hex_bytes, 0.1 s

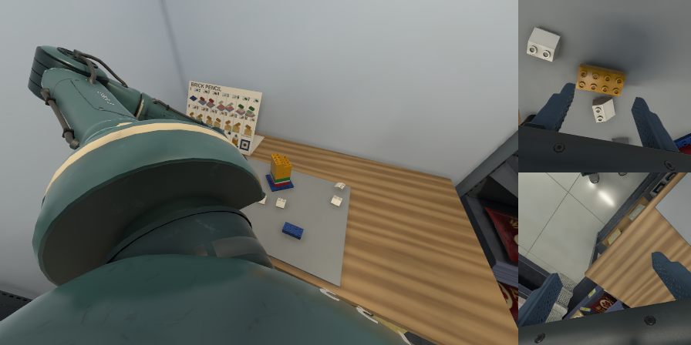R 326 184 -14, 0 100 0, -50 0 87, 110. L -123 504 452, 1 100 1, 54 -1 84, 70. Base. Head 60 43. Camera 572, 0 69 73, 100 0 0

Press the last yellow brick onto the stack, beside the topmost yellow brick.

8008008008008008000008087ED8367FB8017E95C4800800800800800
